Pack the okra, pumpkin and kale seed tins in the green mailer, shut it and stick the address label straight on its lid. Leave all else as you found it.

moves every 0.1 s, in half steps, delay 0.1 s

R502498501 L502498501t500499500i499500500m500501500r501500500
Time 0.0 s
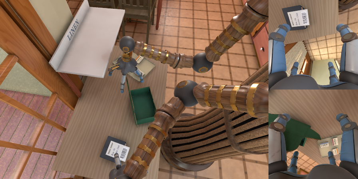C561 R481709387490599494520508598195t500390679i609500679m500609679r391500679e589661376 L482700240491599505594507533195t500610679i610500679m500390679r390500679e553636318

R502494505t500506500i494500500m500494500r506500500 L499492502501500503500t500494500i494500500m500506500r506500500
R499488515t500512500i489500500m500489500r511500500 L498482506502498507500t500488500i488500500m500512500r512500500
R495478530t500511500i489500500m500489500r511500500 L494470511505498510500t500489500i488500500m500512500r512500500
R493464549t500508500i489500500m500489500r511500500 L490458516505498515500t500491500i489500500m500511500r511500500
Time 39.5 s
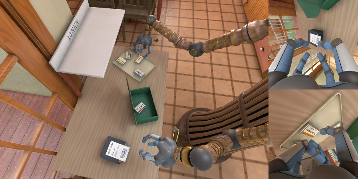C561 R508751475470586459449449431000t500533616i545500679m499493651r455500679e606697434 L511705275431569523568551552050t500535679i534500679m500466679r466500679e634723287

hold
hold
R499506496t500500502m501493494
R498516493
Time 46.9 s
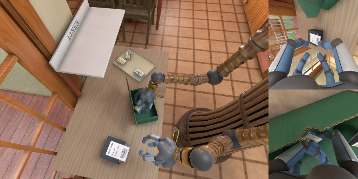C561 R505760355462587468435450443000t500533617i533501679m499494652r456500681e634718390 L510705274431569523568551552050t500535679i534500679m500466679r466500679e634723287

Rt500500502i506497499r493500499
Ri507502499r493500499
Ri508505500r493500499
Ri509504501r492500499
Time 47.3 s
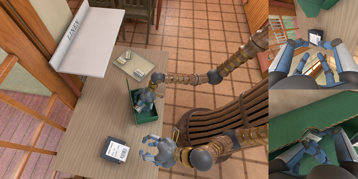C561 R505760355462587468435450443000t500533617i541496677m499493651r448500680e634718390 L510705274431569523568551552050t500535679i534500679m500466679r466500679e634723287

Rt500501503i510502501r493500499
Rt500501504i510501501m501493494r495500500
Rt500501505i510501501
Ri509501500
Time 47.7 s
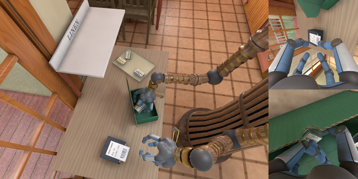C561 R505760355462587468435450443000t500533616i552500679m500493651r441500679e634718390 L510705274431569523568551552050t500535679i534500679m500466679r466500679e634723287

Rt500501505i506500500
Rt500501502
R502492501m500493494
R504482501
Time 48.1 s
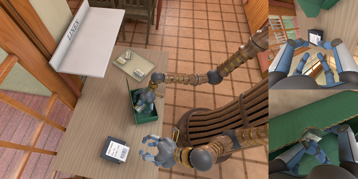C561 R505760355462587468435450443000t500533617i559500679m500494652r441500679e634718390 L510705274431569523568551552050t500535679i534500679m500466679r466500679e634723287

R507462505e493498491
R511440506t500501503
R512422509t500501504
R512412515500502500500t500501505
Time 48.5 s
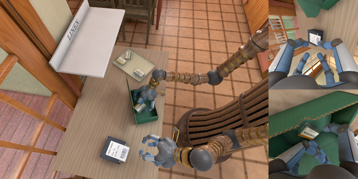C561 R506750356461586468435450443000t500533616i559500679m499493652r441500679e633718389 L510705274431569523568551552050t500535679i534500679m500466679r466500679e634723287

R511422536498506499500
R506442566497510501500
R503466592499514502500
R501486604499518504500
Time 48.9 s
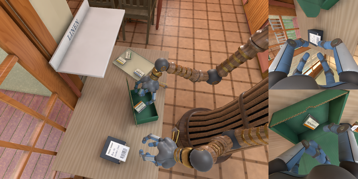C561 R507735366459586469432448448000t500534616i559500679m499494652r441500679e631718390 L510705274431569523568551552050t500535679i534500679m500466679r466500679e634723287

R497498607499520504500
R495500609499520504500
R493502608499520504500
R493506608500520506500
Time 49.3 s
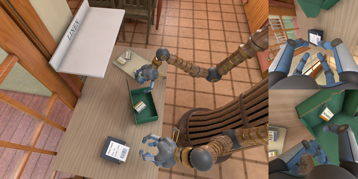C561 R506734390452584475427446459000t500534617i559500679m499494652r441500679e633719394 L511705274431569523568551552050t500535679i534500679m500466679r466500679e634723287

R490510605500520506500
R485512605501520504500
R482514604501520504500
R480518603498520506500
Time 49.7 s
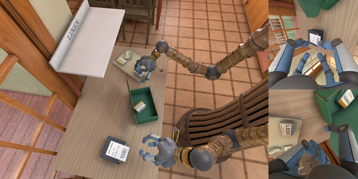C561 R503737414446582482423443470000t500534616i559500679m499494652r441500679e634719399 L511705274431569523568551552050t500535679i534500679m500466679r466500679e634723287

R479518601498520506500
R479518601501520504500
R477518600501520504500e473488511
R476520602500520506500e470486513
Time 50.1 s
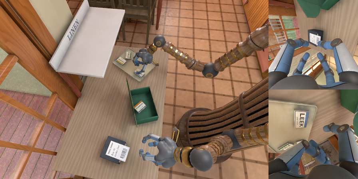C561 R497742437441580489422440483000t500534616i559500679m499494652r441500679e630717403 L510705275431569523568551552050t500535679i534500679m500466679r466500679e634723287

R477518600500520506500
R477518600501520504500
R477518600501520504500
R477520600500522506500
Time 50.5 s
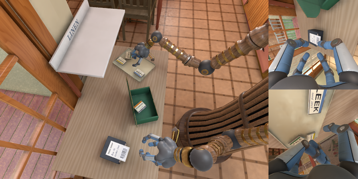C561 R492746460438578497422438495000t500534616i559500679m499494652r441500679e623714407 L511705275431569523568551552050t500535679i534500679m500466679r466500679e634723287

R479518594500520506500
R480514584501518504500
R485510565501514503500
R490506541501510503500
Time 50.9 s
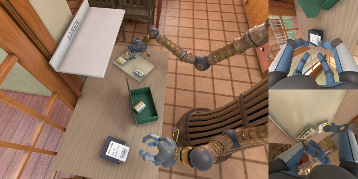C561 R487751480435576504424435506000t500534616i559500679m499494652r441500679e616709413 L510705275431569523568551552050t500535679i534500679m500466679r466500679e634723287

R495502519
R501498504
hold
R501496498
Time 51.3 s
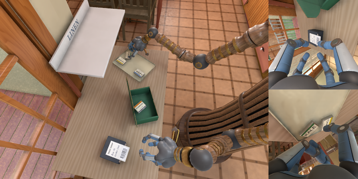C561 R486751484435576507425434508000t500534617i559500679m499494652r441500679e613708415 L511705275431569523568551552050t500535679i534500679m500466679r466500679e634723287

hold
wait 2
R501498496
hold
hold
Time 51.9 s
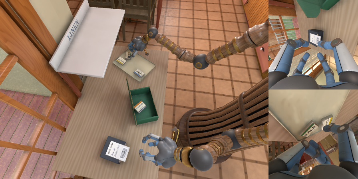C561 R486751484435575507425434508000t500534616i559500679m499494652r441500679e613708415 L510705275431569523568551552050t500535679i534500679m500466679r466500679e634723287

hold
R498506499
R496514501
R491526501
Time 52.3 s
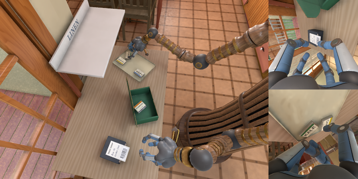C561 R485752484435575507425434508000t500534616i559500679m499494652r441500679e613708415 L511705275431569523568551552050t500535679i534500679m500466679r466500679e634723287

R489536500
R489536500
R494530500
R498522499
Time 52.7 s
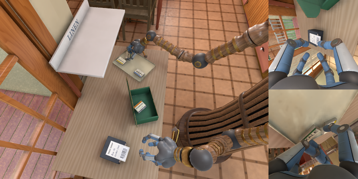C561 R482760484435576507425434508000t500534617i559500679m499494652r441500679e612706416 L510705275431569523568551552050t500535679i534500679m500466679r466500679e634723287

R500514500
R503506499
hold
hold
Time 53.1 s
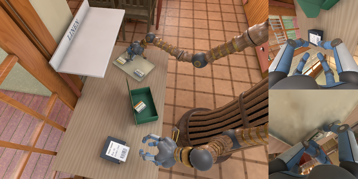C561 R482764485435575507425434508000t500534616i559500679m499494652r441500679e611706417 L511705275431569523568551552050t500535679i534500679m500466679r466500679e634723287

hold
Ri492500501r508500501
Rr508500500
Ri491500500r509500500
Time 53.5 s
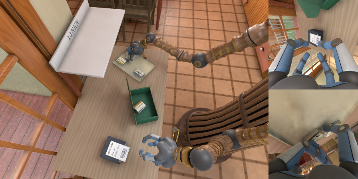C561 R482764484435575507425434508000t500534617i558500679m499494652r442500679e611706417 L511705275431569523568551552050t500535679i534500679m500466679r466500679e634723287

Ri490500499r509500499
hold
Ri490500499r509500499
Ri490500498r510499498
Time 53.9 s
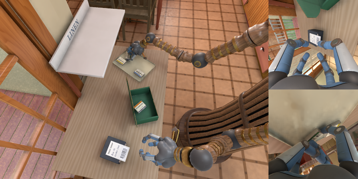C561 R482764485435575507425434508000t500534616i550500680m499494652r450500680e611706417 L511705275431569523568551552050t500535679i534500679m500466679r466500679e634723287

Rt500500502i488501497r511499498
Ri487501496m501493494r512499497
Rr513499496
hold
hold
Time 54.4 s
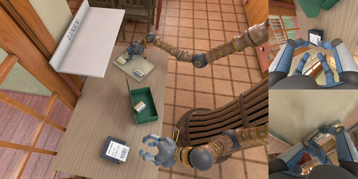C561 R482764485435575507425434508000t500533617i549501680m500493651r450500680e611706417 L511705275431569523568551552050t500535679i534500679m500466679r466500679e634723287

R501486498
R501472498
R502450494
R507434486
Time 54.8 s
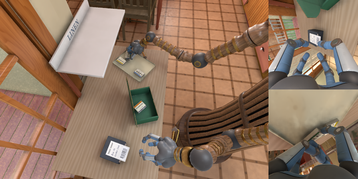C561 R482760484435576507425434508000t500533617i549501680m500493651r450499680e611706416 L510705275431569523568551552050t500535679i534500679m500466679r466500679e634723287

R514432460e505508474
R520444433501500498500
R526460411
R529472402499500496500
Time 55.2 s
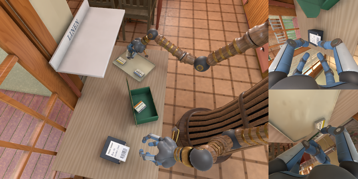C561 R485747474435576507425435508000t500533617i549501680m500493651r450499680e614709411 L511705275431569523568551552050t500535679i534500679m500466679r466500679e634723287

R530480398
R528480398499502497500
R530482398499502497500
R530480398499500497500
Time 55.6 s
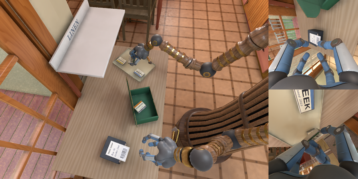C561 R491742452437577508423436509000t500533616i549501680m500493651r450499680e625715403 L511705275431569523568551552050t500535679i534500679m500466679r466500679e634723287

R530480398499500497500
R528480398499500496500
R530482398
R528482398499500497500
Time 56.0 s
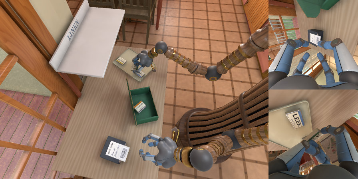C561 R497738430439578509422438510000t500533617i549501680m500493651r450499680e634719397 L511705274431569523568551552050t500535679i534500679m500466679r466500679e634723287

R526484399497502497500
R524486398499502496500
R522490397499500496500
R518492396
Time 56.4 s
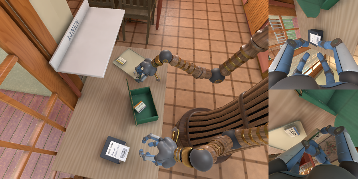C561 R503735407441580509421440511000t500533616i549501680m500493651r450499680e640721393 L511705274431569523568551552050t500535679i534500679m500466679r466500679e634723287

R516494395499500497500
R515496395499502496500
R512500396
R509502397499500497500
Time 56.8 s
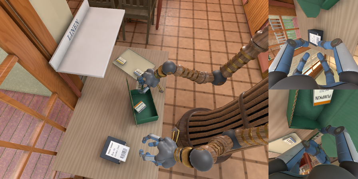C561 R506734384442581509420442512000t500533617i549501680m500493651r450499680e641721389 L511705274431569523568551552050t500535679i534500679m500466679r466500679e634723287

R508502396499500497500
R508504401499500497500
R505522415499500497500
R500542434499500497500e494496475
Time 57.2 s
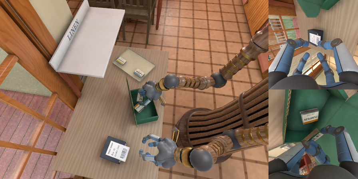C561 R507736362444582509419443513000t500533616i549501680m500493651r450499680e638719384 L510705274431569523568551552050t500535679i534500679m500466679r466500679e634723287

R495556462
R493564485
R494560500
R495548502
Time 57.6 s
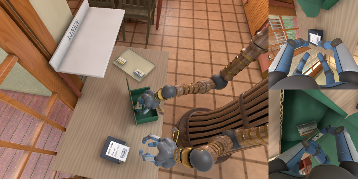C561 R505749354445583510418444513000t500533617i549501680m500493651r450499680e639719381 L510705274431569523568551552050t500535679i534500679m500466679r466500679e634723287

R499532502
R501520503
R503510503
hold
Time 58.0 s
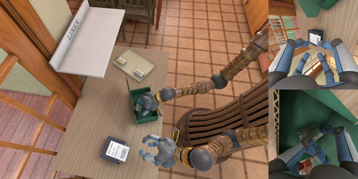C561 R505756354445583509418444513000t500533617i549501680m500493651r450499680e640720382 L510705274431569523568551552050t500535679i534500679m500466679r466500679e634723287

hold
hold
R502498501
hold
hold
